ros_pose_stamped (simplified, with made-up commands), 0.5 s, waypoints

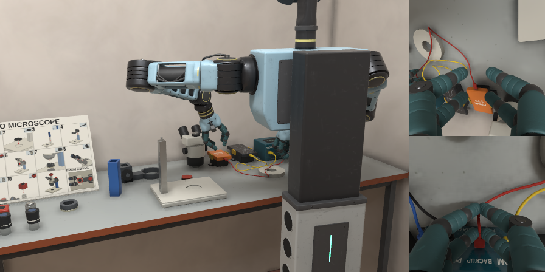R 553 -162 43, 23 0 -97, -16 99 -4, 0, tips 19 -2 132, 19 9 133, -19 12 131, -19 -4 131. L 430 171 150, 19 -38 -91, 12 93 -36, 22, tips 19 19 131, 19 -19 131, -19 -19 131, -19 19 131. Base. Camera -1159 585 607, 94 -21 -25, -22 -97 -1
right_pose: {position: {x: 0.5526, y: -0.1615, z: 0.0426}, orientation: {x: -0.083, y: 0.990, z: -0.011, w: 0.114}}
right_gripper: {position: 0.0000}
right_thumb: {thumb_x: 0.0188, thumb_y: -0.0019, thumb_z: 0.1318}
right_index: {index_x: 0.0186, index_y: 0.0087, index_z: 0.1325}
right_middle: {middle_x: -0.0186, middle_y: 0.0119, middle_z: 0.1305}
right_ring: {ring_x: -0.0186, ring_y: -0.0043, ring_z: 0.1310}
left_pose: {position: {x: 0.4302, y: 0.1706, z: 0.1502}, orientation: {x: 0.042, y: 0.975, z: -0.188, w: 0.107}}
left_gripper: {position: 0.0218}
left_thumb: {thumb_x: 0.0190, thumb_y: 0.0188, thumb_z: 0.1309}
left_index: {index_x: 0.0186, index_y: -0.0192, index_z: 0.1307}
left_middle: {middle_x: -0.0186, middle_y: -0.0194, middle_z: 0.1306}
left_ring: {ring_x: -0.0186, ring_y: 0.0187, ring_z: 0.1306}
base: {forward: 0.0000, left: 0.0000, turn_left: 0.000}

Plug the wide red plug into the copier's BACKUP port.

right_pose: {position: {x: 0.5470, y: -0.1618, z: 0.0428}, orientation: {x: -0.084, y: 0.990, z: -0.010, w: 0.115}}
right_thumb: {thumb_x: 0.0188, thumb_y: 0.0099, thumb_z: 0.1259}
right_index: {index_x: 0.0186, index_y: -0.0113, index_z: 0.1226}
right_middle: {middle_x: -0.0186, middle_y: -0.0015, middle_z: 0.1255}
right_ring: {ring_x: -0.0186, ring_y: 0.0096, ring_z: 0.1230}
left_pose: {position: {x: 0.4301, y: 0.1710, z: 0.1502}, orientation: {x: 0.041, y: 0.975, z: -0.188, w: 0.107}}
left_gripper: {position: 0.0219}
left_thumb: {thumb_x: 0.0190, thumb_y: 0.0194, thumb_z: 0.1302}
left_index: {index_x: 0.0186, index_y: -0.0193, index_z: 0.1306}
left_middle: {middle_x: -0.0186, middle_y: -0.0195, middle_z: 0.1305}
base: {forward: 0.0002, left: 0.0000, turn_left: 0.000}
